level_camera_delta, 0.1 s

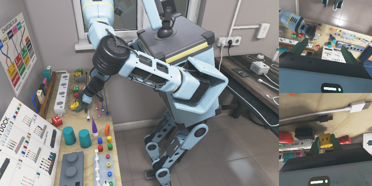R -363 736 890, -63 77 -7, 22 9 -97, 36. L -160 311 806, 0 100 0, 23 0 -97, 110. Base. Camera 1580, 1 58 82, 100 -2 0

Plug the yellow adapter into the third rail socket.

R502472511490511500491 L500500500 B500500500
